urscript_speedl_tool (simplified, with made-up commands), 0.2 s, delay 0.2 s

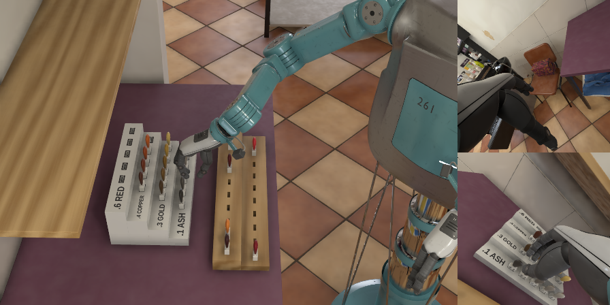R -90 1087 1118, -9 100 1, -99 -9 7, 18, tips 15 31 125, 24 63 125, 6 63 126. L 393 978 740, 0 100 0, 72 0 69, 96, tips 15 12 123, 21 -106 124, 4 -106 125. Base. Camera 1247, 0 67 74, 100 0 0

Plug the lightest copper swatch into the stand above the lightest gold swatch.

right: speedl(in_tool([0.161, -0.153, 0.055, 0.03, 0.00, -0.07]), a=5)
right: rq_move(208)
right: set_thumb([0.000, 0.000, 0.000])
right: set_index([0.000, 0.000, 0.000])
right: set_middle([0.000, 0.000, 0.000])
left: speedl(in_tool([0.000, 0.000, 0.000, 0.00, 0.00, 0.00]), a=5)
left: rq_move(0)
left: set_thumb([0.000, 0.000, 0.000])
left: set_index([0.000, 0.000, 0.000])
left: set_middle([0.000, 0.000, 0.000])
set_base([0.000, 0.000, 0.00])
